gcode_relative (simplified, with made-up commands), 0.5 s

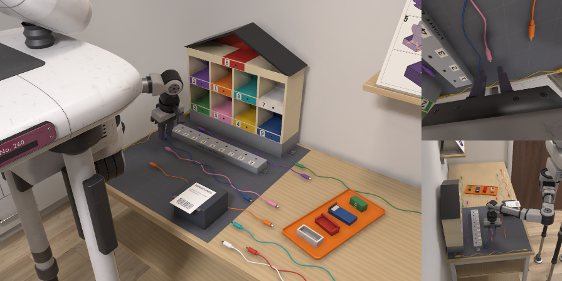R 676 238 66, 1 24 -97, -100 5 0, 26. Base. Camera -218 -740 865, 64 55 -53, 64 -77 -2

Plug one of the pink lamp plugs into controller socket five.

G91 G1 X-1.5 Y-14.0 Z-28.0 A14.8 B-0.2 C-0.6 S19.5
